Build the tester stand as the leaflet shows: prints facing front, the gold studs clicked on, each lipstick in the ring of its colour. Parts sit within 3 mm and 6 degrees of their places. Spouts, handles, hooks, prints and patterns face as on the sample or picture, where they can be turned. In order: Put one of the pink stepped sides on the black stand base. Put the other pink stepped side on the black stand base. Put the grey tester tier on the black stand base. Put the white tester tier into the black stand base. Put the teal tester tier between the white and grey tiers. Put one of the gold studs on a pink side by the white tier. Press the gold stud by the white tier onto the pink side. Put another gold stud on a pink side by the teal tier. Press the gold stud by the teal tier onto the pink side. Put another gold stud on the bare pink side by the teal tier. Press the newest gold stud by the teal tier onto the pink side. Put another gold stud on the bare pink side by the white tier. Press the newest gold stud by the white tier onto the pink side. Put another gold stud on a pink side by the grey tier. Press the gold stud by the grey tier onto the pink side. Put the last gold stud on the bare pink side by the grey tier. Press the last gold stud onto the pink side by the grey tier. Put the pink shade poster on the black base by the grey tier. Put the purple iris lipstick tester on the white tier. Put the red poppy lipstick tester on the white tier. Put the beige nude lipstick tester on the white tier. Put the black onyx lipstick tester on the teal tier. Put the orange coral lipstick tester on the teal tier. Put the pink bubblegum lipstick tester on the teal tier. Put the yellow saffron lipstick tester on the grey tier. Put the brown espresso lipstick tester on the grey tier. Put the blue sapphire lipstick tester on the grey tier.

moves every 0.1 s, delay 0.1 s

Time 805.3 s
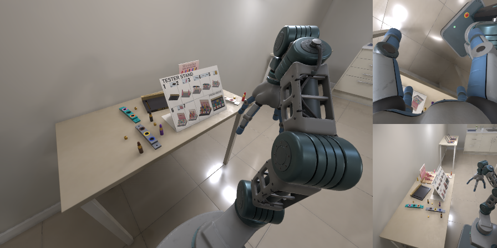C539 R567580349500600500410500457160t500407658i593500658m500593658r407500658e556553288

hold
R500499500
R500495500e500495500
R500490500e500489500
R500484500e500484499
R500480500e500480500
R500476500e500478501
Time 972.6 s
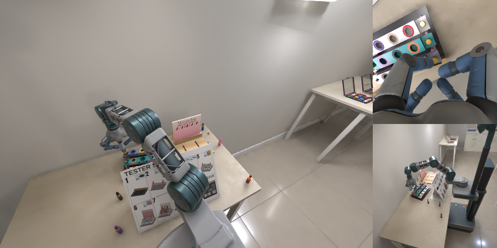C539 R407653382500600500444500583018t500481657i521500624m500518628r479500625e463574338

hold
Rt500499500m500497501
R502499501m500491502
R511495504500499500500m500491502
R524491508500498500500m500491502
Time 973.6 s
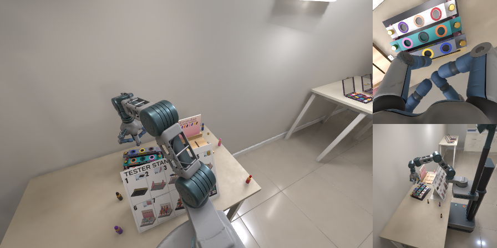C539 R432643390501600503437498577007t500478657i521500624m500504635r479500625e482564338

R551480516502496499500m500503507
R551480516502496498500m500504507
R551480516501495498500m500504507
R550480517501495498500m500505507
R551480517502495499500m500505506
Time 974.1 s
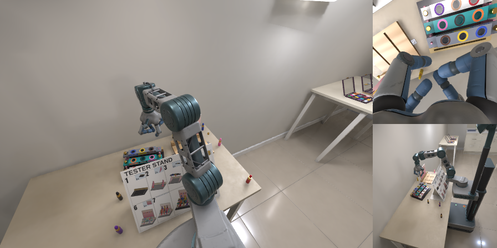C539 R456634397502600506431497572012t500478657i521500624m500509645r479500625e495559336

R551480516502495499500m500506506
R551481516502495498500m500506506
R550481516502496498500m500506506
R550480516501496498500m500506505
R551480516501495498500m500506505
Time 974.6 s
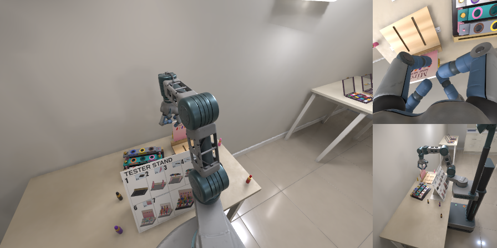C539 R485622407503599510424496565021t500478657i521500624m500518654r479500625e510556334

R551481517502495498500m500504503
R550482517502495498500
R550484518502495498500
R549491522502495498500
R548499527502495498500
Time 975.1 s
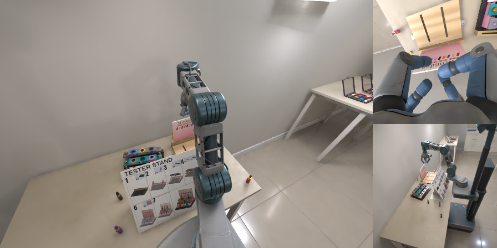C539 R509613415504599513419496558025t500478657i521500624m500522657r479500625e515557337

R545508532502495498500
R540516536502495498500
R535522538502494498500
R532525539502494498500
R530528539503495498500
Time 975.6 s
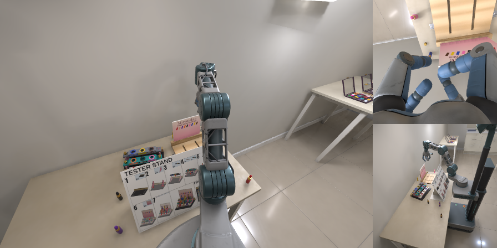C539 R532622435506599516413497549025t500478657i521500624m500522657r479500625e524566354

R529531537503495498500
R523534531503495499500
R517536523502496499500
R510537515502496499500
R505538510502496499500
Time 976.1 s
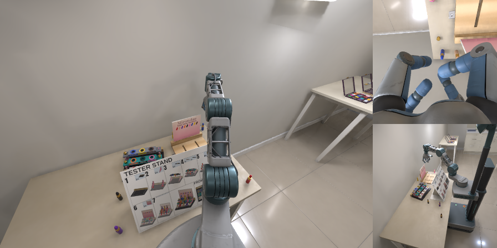C539 R543639449507598519409498542025t500478657i521500624m500522657r479500625e532576365

R502539505503496499500
R500540502502497499500
R499540500502497499500e505504502
R499540500501497499500e505506503
R500539499501497499500
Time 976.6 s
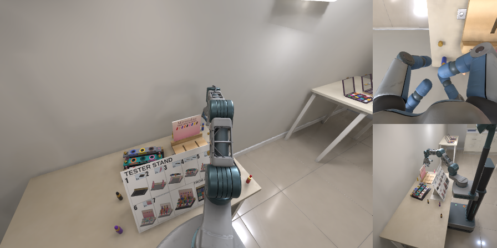C539 R544658450508597522407499537025t500478657i521500624m500522657r479500625e534578366

R499538500502497499500
R498536500502496499500
R500530500501497499500
R500520500
R500512500
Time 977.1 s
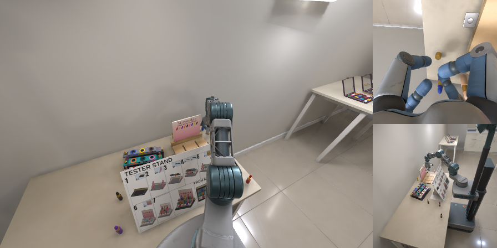C539 R544677450508597524405500532025t500478657i521500624m500522657r479500625e534584369

R500505500
R500502499
hold
hold
hold
R500509500
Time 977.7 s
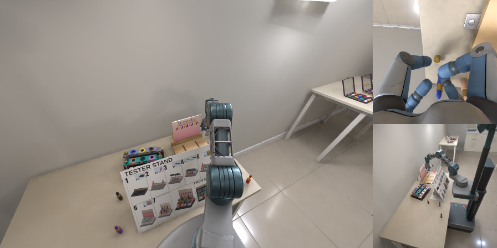C539 R544678450508597524405500532025t500478657i521500624m500522657r479500625e534584370

R500517500
R500518500
R500512500
R500507499
hold
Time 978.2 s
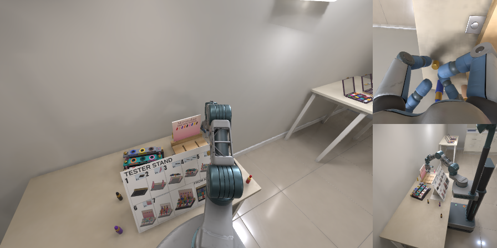C539 R544685450508597524405500532025t500478657i521500624m500522657r479500625e534587371

R500500500
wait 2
Rt500504501m500497500
hold
Rt500504501
Rt500506499m500497500
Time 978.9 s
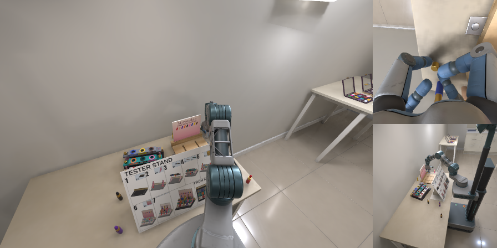C539 R544685450508597524405500532021t500480658i521500624m500520657r479500625e535587371

Rm500497500
Rm500497500
Rm500497500
Rt500503500
Rt500504499m500497500
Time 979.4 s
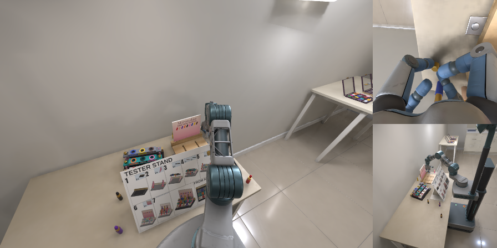C539 R544685450508597524405500532013t500485658i521500624m500518658r479500625e535587371

Rt500505499m500497500
Rt500505498
hold
hold
R500488500500501500500
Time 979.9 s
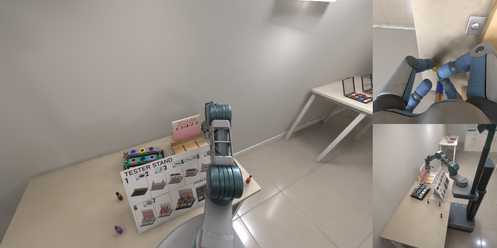C539 R544685450508597524405500532012t500487658i521500624m500519659r479500625e535587371

R500474500500502500500
R500459500500503500500
R500451500500505500500
R499446501499506500500
R499445500499506500500
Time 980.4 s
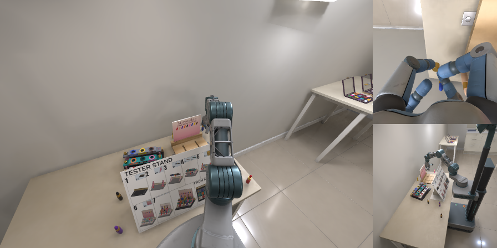C539 R544668450510597524407500537012t500488658i521500624m500519660r479500625e533579366

R498445497499506500500
R497446492500507500500
R492451482500507500500
R488458472499508500500
R484468462499508500500
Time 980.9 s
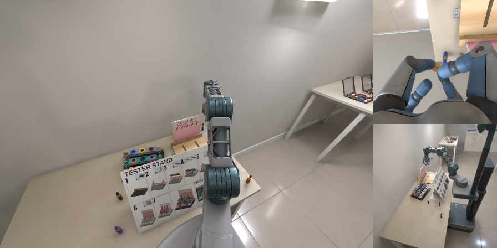C539 R542640445512597523412500548012t500488658i521500624m500519660r479500625e529569357

R480477456499507500500
R474485454499507500500
R468491456499507500500e490482464
R462498461499507500500
R458504466499507500500
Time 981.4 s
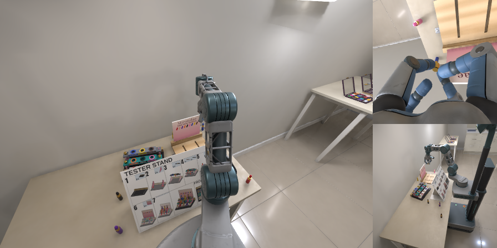C539 R531631425514597521418499558012t500488658i521500624m500519660r479500625e525558341

R452509473499507500500
R450512478499507500500
R450514480499507500500
R450514480499506500500
R450514480499506499500
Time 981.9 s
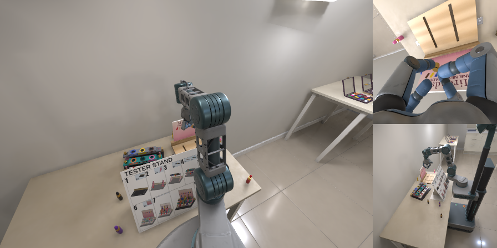C539 R504636410517597518427500569012t500488658i521500624m500519660r479500625e512556332

R450514481500506499500
R450514481500507500500
R450513481500507500500
R451513481500506500500
R451513481500506500500
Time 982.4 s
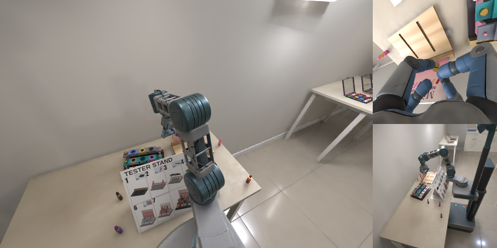C539 R478643400520597516436500577012t500488658i521500624m500519660r479500625e497557332

R451513481500506500500
R454513482500506500500
R467515487500504500500
R482517493500502501500
R494515497500501501500
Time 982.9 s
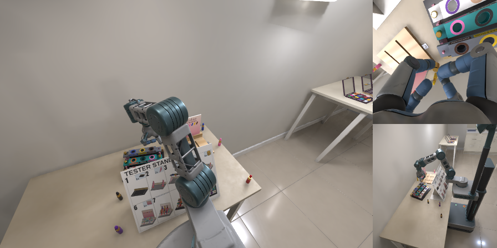C539 R457650391522596514444501583012t500488658i521500624m500519660r479500625e484561332

R499511499
hold
hold
hold
hold
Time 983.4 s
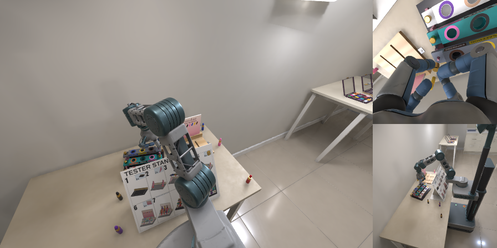C539 R456654391522597514444500583012t500488658i521500624m500519660r479500625e483561333

R500506502
R500512503
R500514502
R500510501
R500507501
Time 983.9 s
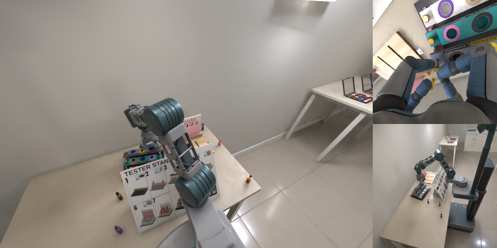C539 R456659392522597514444500583012t500488658i521500624m500519660r479500625e482562334

R500506501
R500504500
hold
hold
Rt500496499m500503500
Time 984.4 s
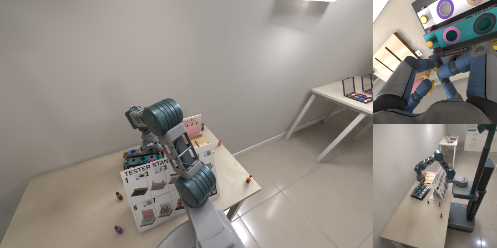C539 R456661392521597514444500583012t500488658i521500624m500519660r479500625e482563335

hold
Rt500496499m500503500
Rt500496499m500503500
Rt500494500m500503500
Rt500494501m500503500
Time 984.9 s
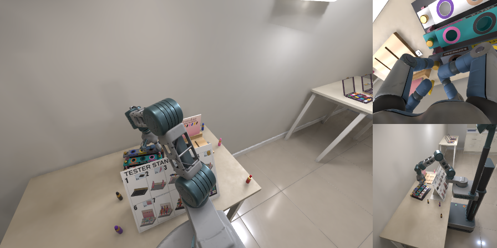C539 R456661392521597514444500583021t500483656i521500624m500523660r479500625e482563335

Rm500501499
hold
Rm500499499
Rm500498499
Rm500498499
hold
Rm500499499
R500497500
R500491500
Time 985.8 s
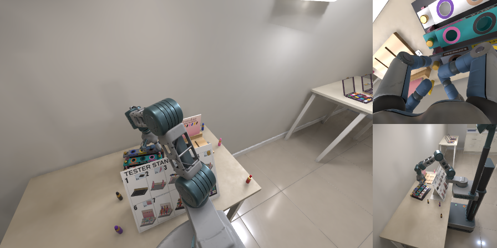C539 R456661392521597514444500583025t500478657i521500624m500522658r479500625e482563335

R500490500
hold
R500499500
hold
hold
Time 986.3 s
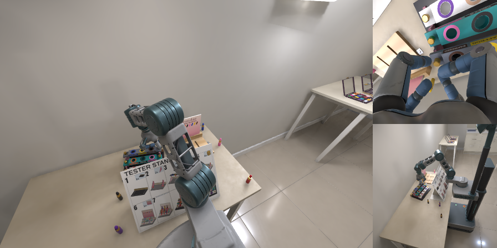C539 R456658392521597514444500583025t500478657i521500624m500522658r479500625e482562334

Rt500504501m500497500
hold
Rt500504501m500497500
Rt500504501m500497500
Rt500505500m500497500
Rt500506499m500497500
